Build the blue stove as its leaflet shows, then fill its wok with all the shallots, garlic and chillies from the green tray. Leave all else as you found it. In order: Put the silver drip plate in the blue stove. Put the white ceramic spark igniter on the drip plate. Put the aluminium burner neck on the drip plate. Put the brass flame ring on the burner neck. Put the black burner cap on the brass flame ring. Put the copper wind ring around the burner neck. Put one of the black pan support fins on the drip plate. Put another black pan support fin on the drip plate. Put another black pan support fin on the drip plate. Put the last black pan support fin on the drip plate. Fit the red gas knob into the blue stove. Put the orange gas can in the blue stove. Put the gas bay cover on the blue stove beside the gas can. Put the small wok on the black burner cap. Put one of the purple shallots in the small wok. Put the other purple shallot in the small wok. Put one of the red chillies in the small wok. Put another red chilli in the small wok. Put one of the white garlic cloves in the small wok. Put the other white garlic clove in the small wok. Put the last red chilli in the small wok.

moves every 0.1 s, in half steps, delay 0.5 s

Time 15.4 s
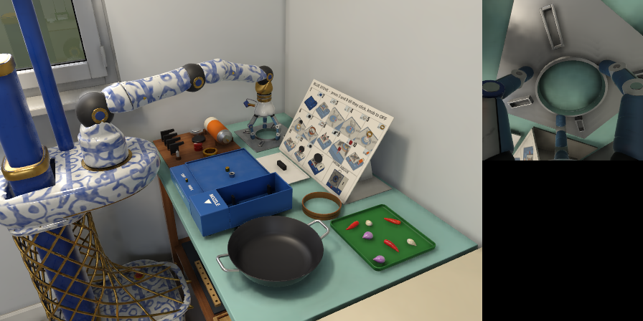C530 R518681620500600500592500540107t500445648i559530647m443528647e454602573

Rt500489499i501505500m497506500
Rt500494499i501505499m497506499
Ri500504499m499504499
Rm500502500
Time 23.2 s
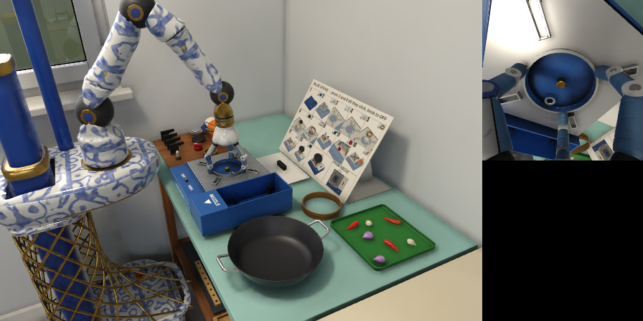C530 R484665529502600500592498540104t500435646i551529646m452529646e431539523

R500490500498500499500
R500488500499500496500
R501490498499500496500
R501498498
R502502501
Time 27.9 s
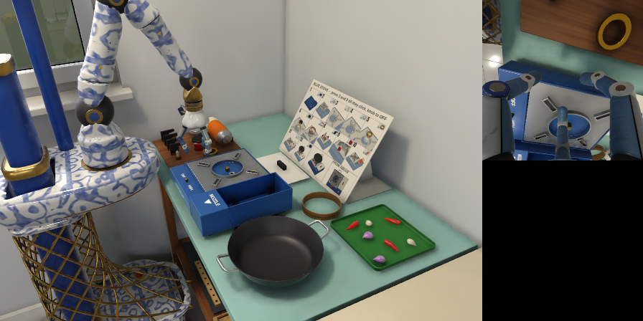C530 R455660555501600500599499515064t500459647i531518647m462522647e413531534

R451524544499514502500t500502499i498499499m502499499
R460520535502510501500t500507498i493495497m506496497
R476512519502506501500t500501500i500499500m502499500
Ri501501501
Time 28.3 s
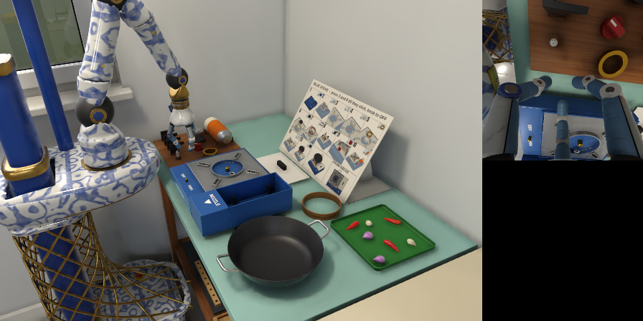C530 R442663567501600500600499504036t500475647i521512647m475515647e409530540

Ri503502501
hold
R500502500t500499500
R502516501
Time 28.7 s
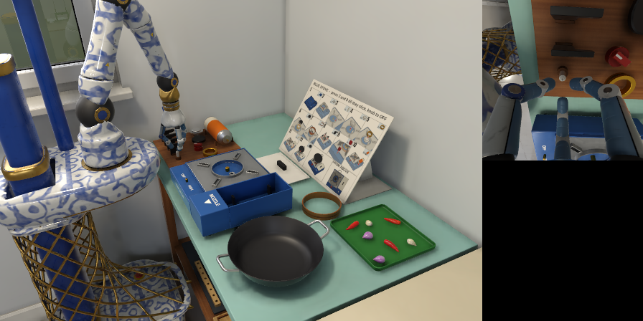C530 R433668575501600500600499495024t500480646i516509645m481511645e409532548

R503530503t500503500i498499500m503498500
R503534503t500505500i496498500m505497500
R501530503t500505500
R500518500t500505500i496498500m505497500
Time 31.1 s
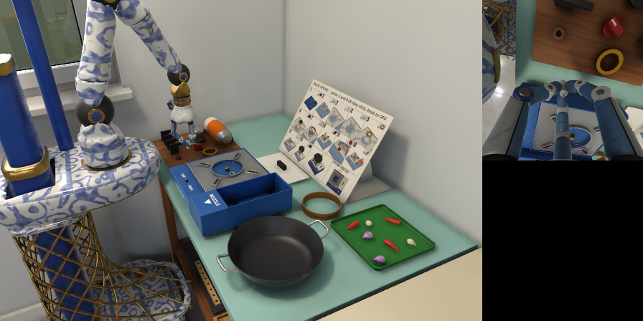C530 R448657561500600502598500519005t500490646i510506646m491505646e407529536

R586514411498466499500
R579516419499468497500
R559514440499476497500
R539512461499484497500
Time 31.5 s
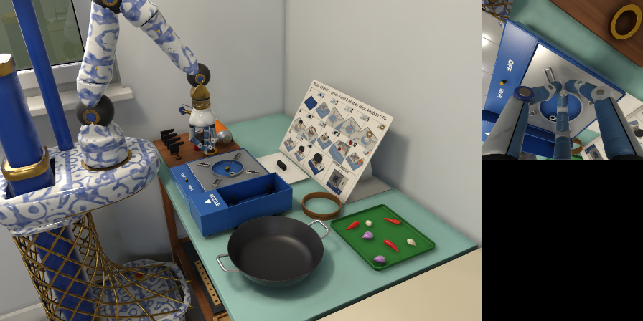C530 R466654541500600501589500546005t500490646i510506646m491505646e412530529

R519506481
R507502492
hold
hold
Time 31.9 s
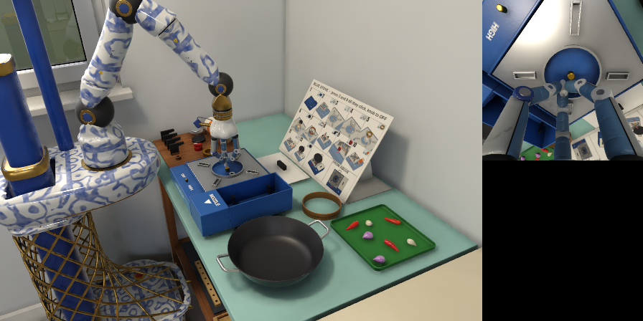C530 R483657523499600501576500565005t500490646i510506646m491505646e425535522

hold
R499504502503500499500
R497508501505500498500
R497512501
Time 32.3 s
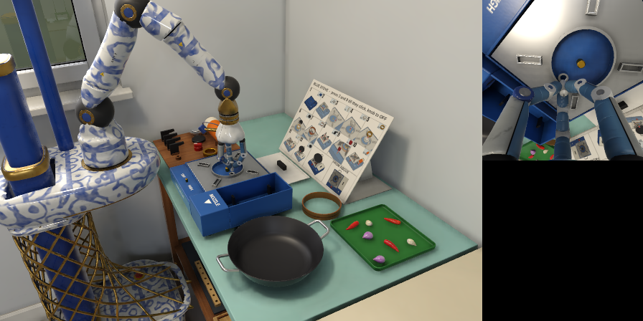C530 R487658519500600501573500569005t500490646i510506646m491505646e429538519

R497512501
R500510500
R500510500
R500510500501500498500
R500510500
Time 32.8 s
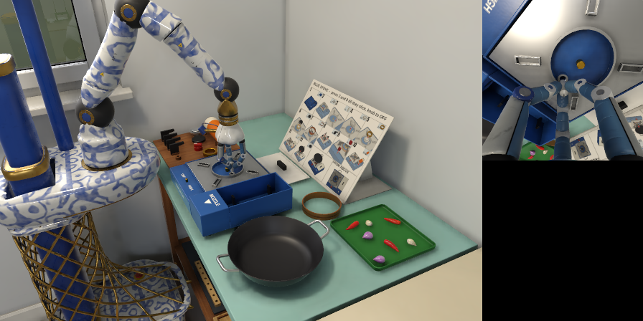C530 R487659519501600502573498569005t500490646i510506646m491505646e429538518

R500510500
R500510500t500520488i474485480m527485479
R500510500t500515492i480489487m520488486e508506490
R500512500t500516491i478488485m522488484e508506490
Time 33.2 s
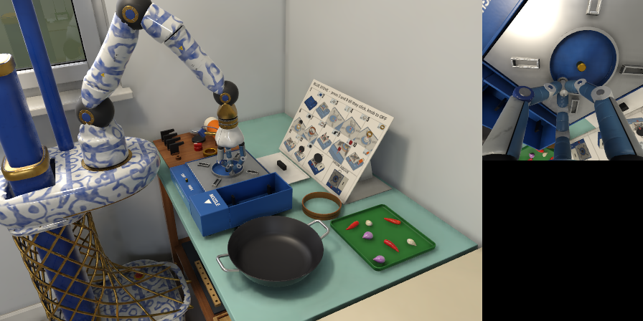C530 R486661520501600503573497569005t500490646i510506646m491505646e430539518

R500516500t500519489i476486482m524486481
R500518500t500521487i473485480m527485479
R500520500t500522486i473484479m528484477
R500524500
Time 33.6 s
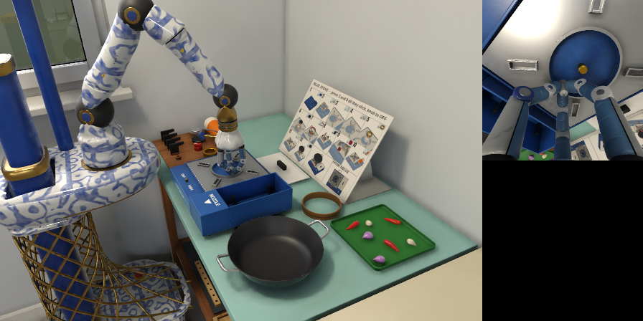C530 R486663520502600503573496569005t500490646i510506646m492505646e431539518

R502500501
hold
hold
hold
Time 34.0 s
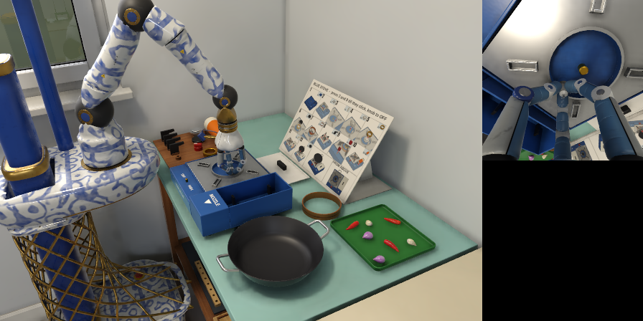C530 R486664519502600503573496569005t500490646i510506645m492505646e432540516

hold
hold
hold
hold
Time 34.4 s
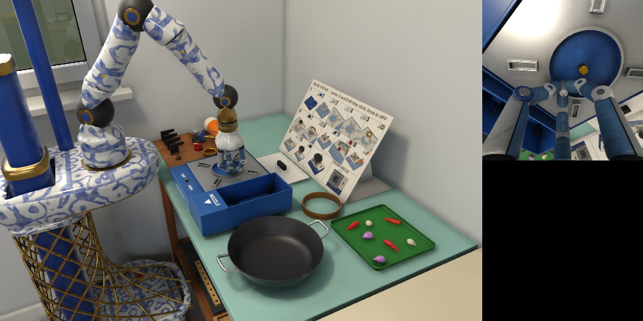C530 R486664519502600503573497569005t500490646i511506645m492505646e431540517

hold
R502500501
R502496501
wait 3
Rt500512494i485492491m515491491
R502498501t500501500i499500500m501500500
Rt500499500i501500500m499500500
Rt500499499i501501499m499501499
Rt500499499i501501499m499501499
R499496502t500498499i501501499m498501499
R495476507500496500500t500492500i507505501m492505501
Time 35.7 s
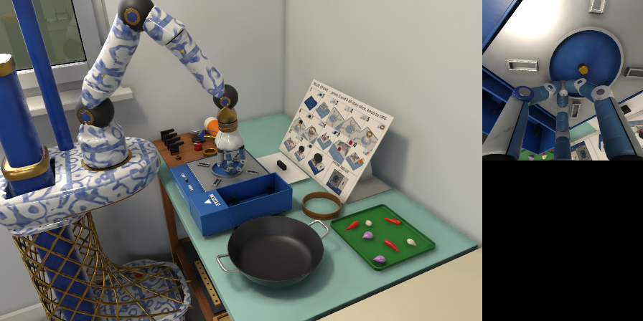C530 R486663520502600503573497569006t500490646i511506645m492505646e431540517

R490458522500488500500t500495500i503502501m496503501
R473466565502472501500t500492501i507504501m492505501
R458486608502456501500t500490500i510506500m490506500
R450498631502446501500t500486500i514508500m486508500
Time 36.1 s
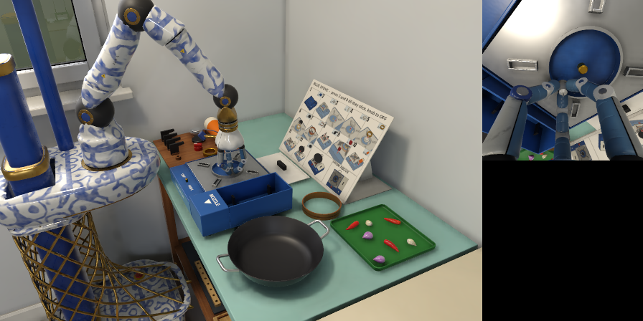C530 R487663520502600503573496569011t500487646i513507646m490506646e431540517

R447500636502442501500t500484500i516509500m484509500
R447500636502442501500t500488500i511506500
R448500639504440499500t500493500i505504500
R448500639504440499500
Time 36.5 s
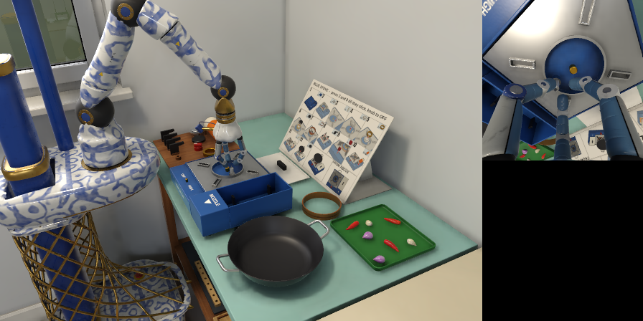C530 R484657526502600504565496575024t500480646i518510646m484509646e426536519

R447500636504442499500
R448504637504442499500
R448510637504442499500
R448516637504442499500
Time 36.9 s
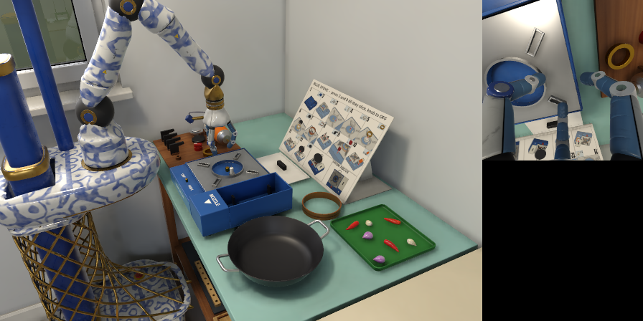C530 R474657554500600504531496595061t500462646i534519646m467519647e423534528

R449522635505442498500
R450528631507444498500
R455532618505450498500
R464526591505460498500
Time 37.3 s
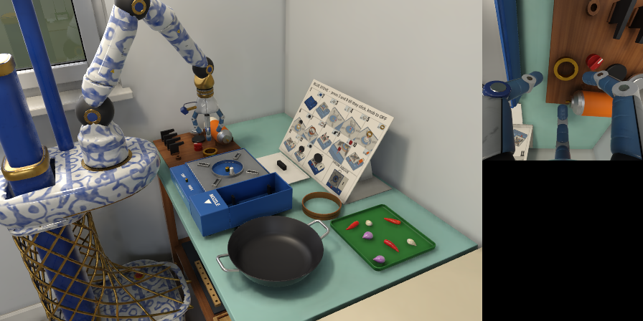C530 R463657583499600506488494599066t500459646i535521646m465520647e425536537

R477518562504474499500
R490508528504488499500
R499502510503496499500
R500500500
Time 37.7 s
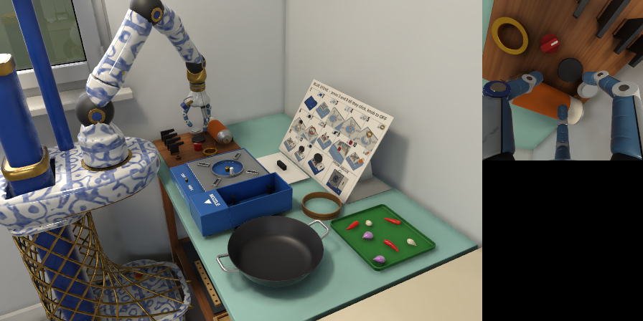C530 R452662611497600507449492585066t500459646i535521646m465520647e431544552

R501500498500500500500
R500502500i500499500
R495518507500498500500t500504499i496497499m505497499
R492534512t500501500i499499500m501499500
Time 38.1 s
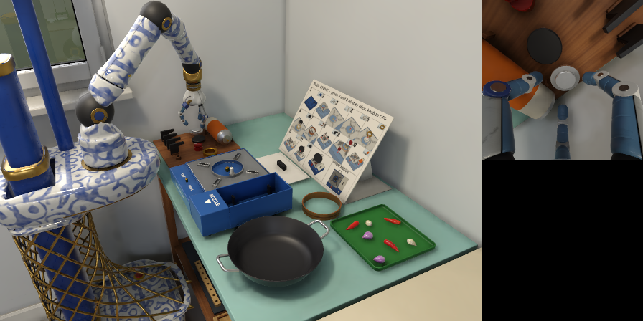C530 R447666626496600509432491572066t500459646i535521646m465520647e434550561

R494538513500498500500t500503500i496498500m504498500
R495534507i499499501m501499501
R497530501t500504500i496498500m504498500
R500528500t500504500i496498500m504498500
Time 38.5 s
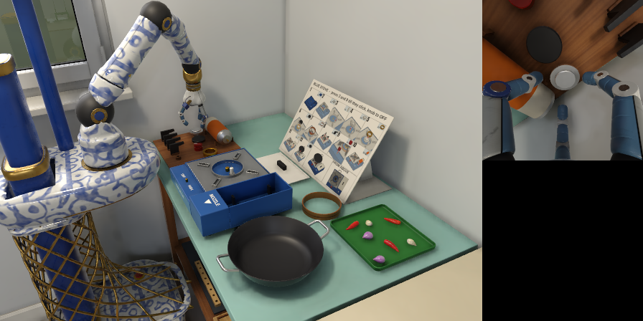C530 R447666626496600509431491572065t500459646i535520646m465520646e434550561

R501516498t500501500i496498500m505497500
Ri498499500m502499500
Rt500504499i494496498m507496498
Rt500508498i490494497m511494496
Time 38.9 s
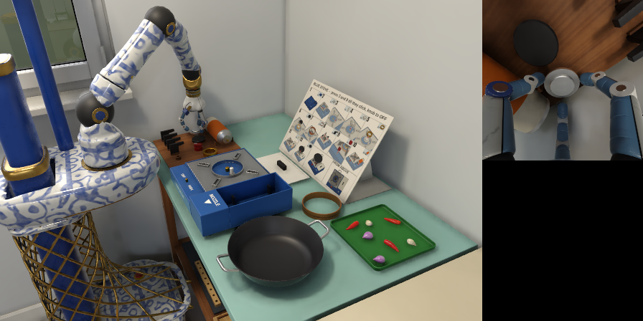C530 R445675628496600509430491571057t500463646i531518646m469518647e436556566

Rt500509498i488493496m512493496
R500500500
hold
Ri489494497
hold
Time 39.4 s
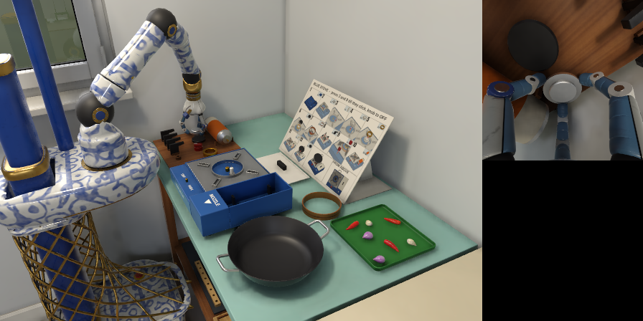C530 R445677628496600509430491571055t500464646i530518647m470517647e436557566

hold
R503476491500504500500
R510452476500510500500
R523434440500526500500
R536430409498542499500
R543432388497552501500
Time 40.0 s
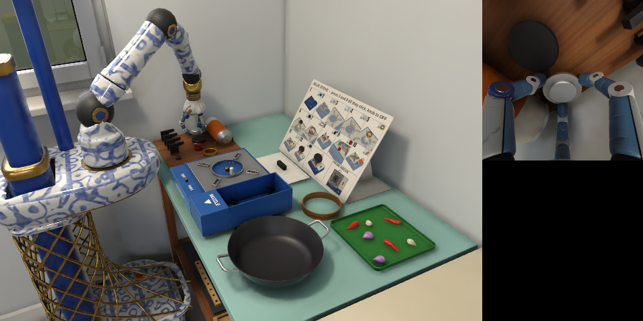C530 R445677628496600509430491571053t500465646i530517646m470517646e436557567

R546436378497554501500
R548450373497554501500
R550464369497556501500
R553480366497556501500
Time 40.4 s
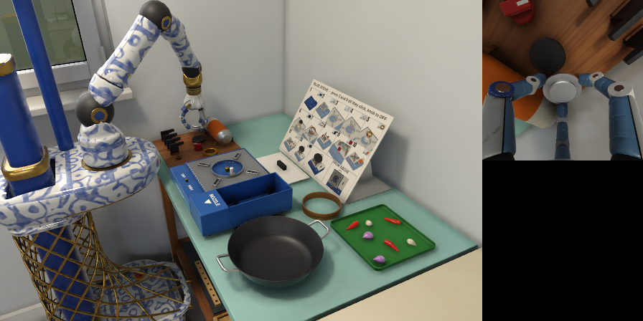C530 R449667620497600509440491580053t500465646i530517646m470517646e433550560

R553490366497554501500
R553498364498554499500
R552504363498554499500
R552508363498554499500
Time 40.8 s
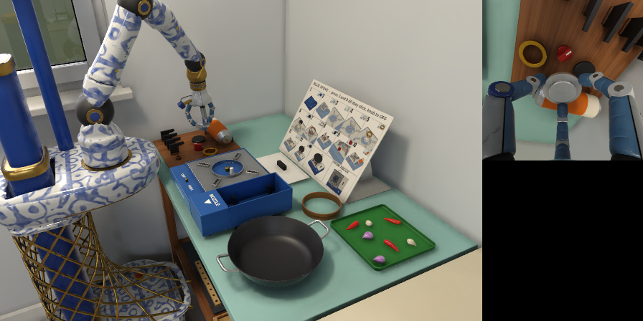C530 R458655594501600509475491596053t500465646i530517646m470517646e424537543

R553510366500552500500
R551512372501550498500
R546516380501546498500
R531522416498534499500
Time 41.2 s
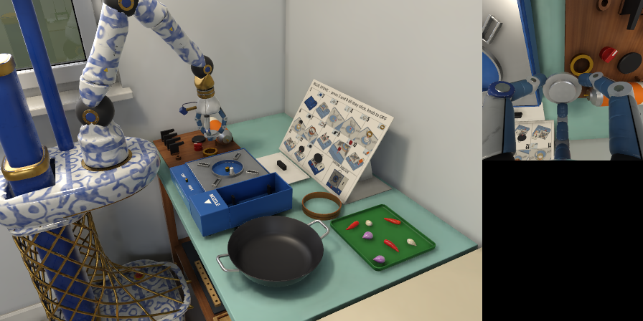C530 R469653566504600508514492599053t500465646i530517646m470517646e419532531

R518526455498518499500
R506518483498508499500
R502506494
hold
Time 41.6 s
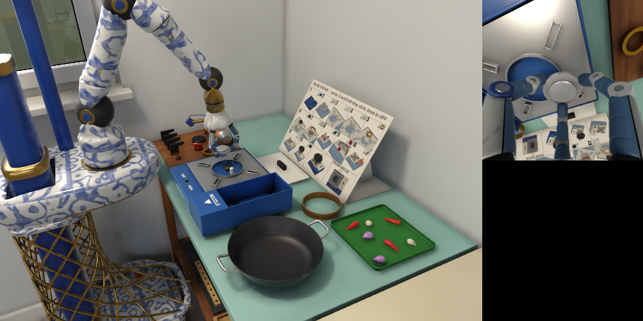C530 R479656538507600507549490587053t500465646i530517646m470517646e421533523

hold
hold
hold
R500504500
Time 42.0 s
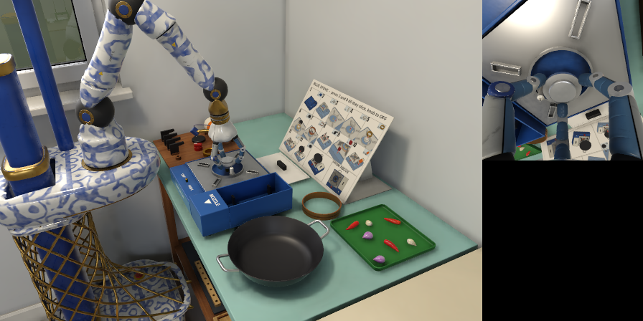C530 R482660529508600506559491580053t500465646i530517646m470517646e425536519

R498508499497500501500
R498512499
R500512500
R500512500
R500510500i489495497m512495497
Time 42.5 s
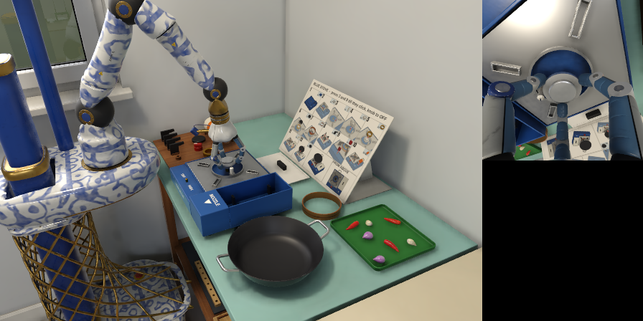C530 R483660529508600506559491580053t500465646i530517646m470517646e425536520

R500510500
R500510500
hold
hold
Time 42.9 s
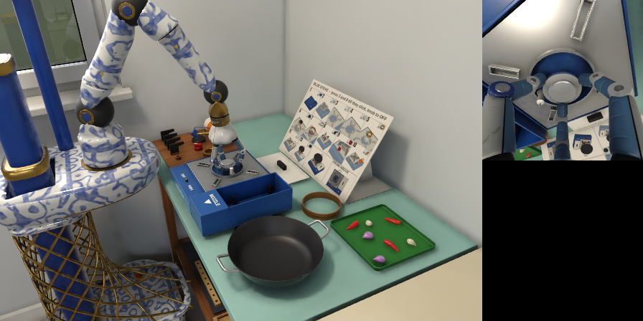C530 R482663529507600505559492580053t500465646i530517646m470517646e427536520

Rt500506499i491496498m509496498
Rt500502499i497499499m503499499
Rt500499500i501500500m499500500
Rt500499500i501501500m499501500
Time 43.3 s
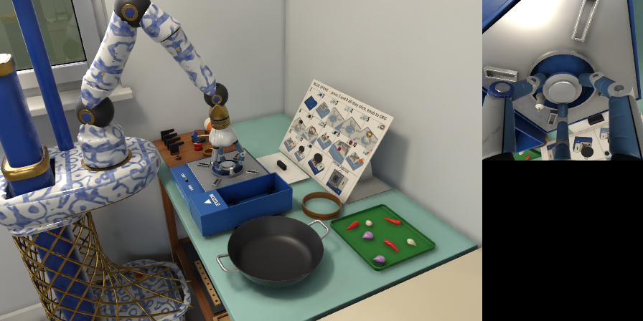C530 R482665529507600504559492580053t500465646i530517646m471517647e429537520

Rt500498500i501501500m499501500
R499496502t500498500i502501500m498501500
R496476505
R490458516499502502500m498501500
R477466555499508504500
R464486598499514504500t500498500i502502500m497502500
R457498623498518506500t500496500i504502500m496502500
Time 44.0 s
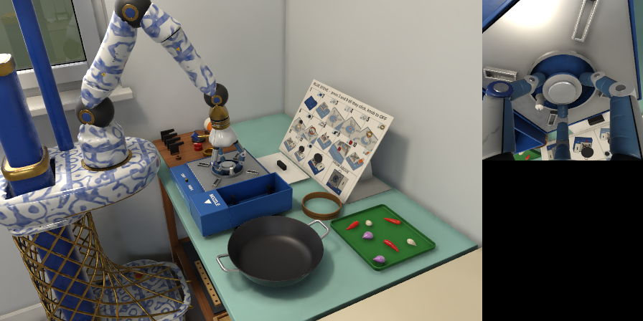C530 R482665529507600504559492580057t500463646i532518646m469518647e429538520

R454502628498520506500
R454514626498520506500i502501500
R457528623498518506500
R462548610498518506500
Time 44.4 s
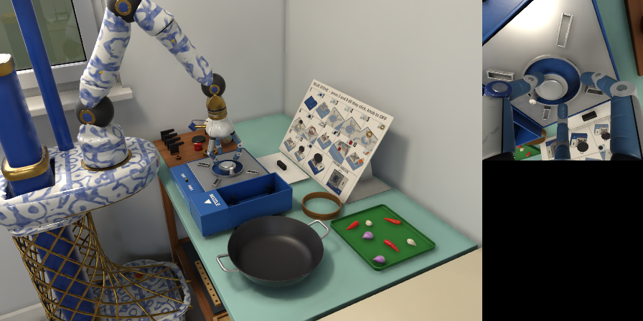C530 R479659537506600504562493578061t500461646i533519646m467519647e424535523

R466560592499518504500
R475552567501512503500
R484538545501508503500
R493518519
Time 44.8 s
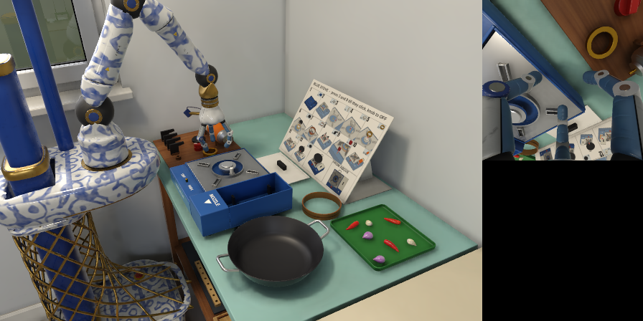C530 R470661564503600501573497568068t500458646i536521646m464521647e422534536

R498506506
hold
hold
R501516498501500498500
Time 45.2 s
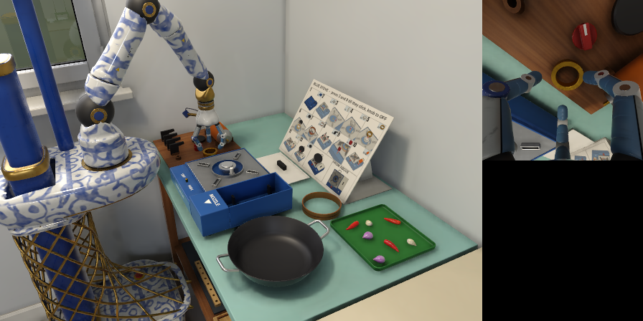C530 R463671581500600499580500561068t500458646i536521646m464521647e427541551

R503530499t500502500i498499500m503499500
R502534501t500505500i496498500m504498500
R500530500m504497500
R498518499t500504500i496498500m504497500
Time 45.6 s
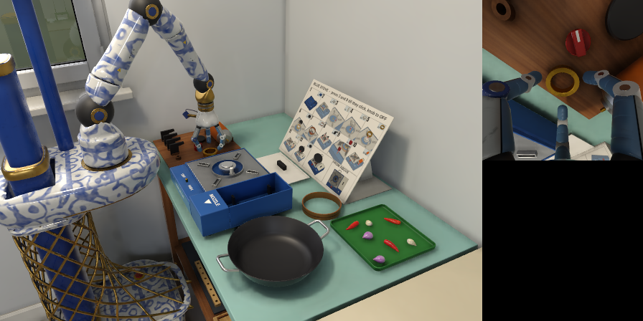C530 R463673583500600500580501560068t500458646i536521646m464521647e429543553

R500506500t500504500i496498500m504497500
Rt500504500
Rt500499500m505498500
Rt500499500i496498500
